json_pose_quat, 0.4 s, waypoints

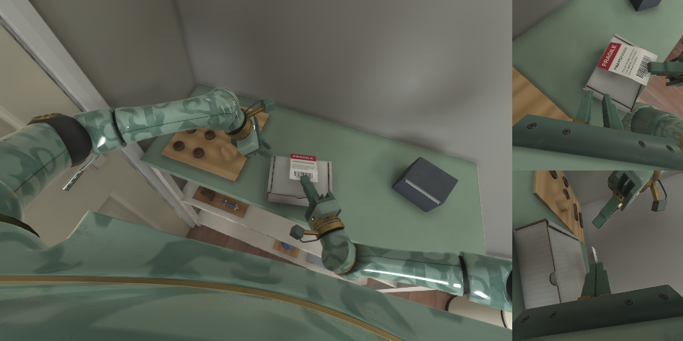R 395 -39 124, 85 52 -8, 8 1 100, 0. L 456 82 136, 20 -50 -84, -92 -39 1, 18. Base. Head 15 60. Camera 91 17 664, 48 13 -87, 26 -97 0
{"right": {"position": [0.395, -0.039, 0.124], "rotation": [0.322, 0.369, 0.635, 0.598], "gripper": 0.000}, "left": {"position": [0.456, 0.082, 0.136], "rotation": [0.159, 0.800, -0.531, 0.230], "gripper": 0.018}, "base": [0.000, 0.000, 0.000], "head": [0.260, 1.048]}

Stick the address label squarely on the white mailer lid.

{"right": {"position": [0.393, -0.040, 0.108], "rotation": [0.306, 0.379, 0.648, 0.586], "gripper": 0.001}, "left": {"position": [0.466, 0.033, 0.128]}, "base": [0.000, 0.000, 0.001]}
